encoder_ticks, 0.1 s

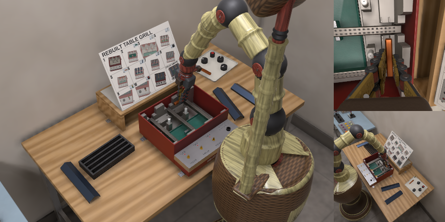R joints 14 11 44 96 3 20 -100, 548 -125 140, 15 -2 -99, 98 -12 16, 13. Torso joints 293. Base. Camera -389 1013 1503, 48 -53 -70, -74 -67 0
2209,2175,2544,3145,2079,2271,915,13,293,0,0,2048

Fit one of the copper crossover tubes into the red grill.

2209,2204,2562,3131,2085,2235,909,6,293,0,0,2048
